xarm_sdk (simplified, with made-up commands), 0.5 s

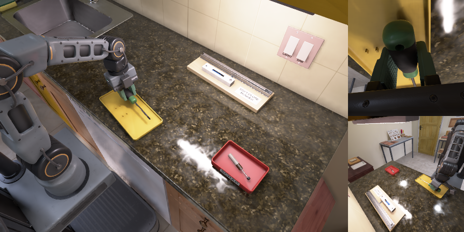R 396 14 39, -2 -17 -98, 99 -16 1, 29. Base. Camera 91 -520 686, 42 42 -80, 67 -74 -3
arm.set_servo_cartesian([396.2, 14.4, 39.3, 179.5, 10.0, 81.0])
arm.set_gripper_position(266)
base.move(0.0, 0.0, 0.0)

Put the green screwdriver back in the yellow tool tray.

arm.set_servo_cartesian([396.2, 14.4, 21.7, 179.5, 9.8, 80.9])
arm.set_gripper_position(375)
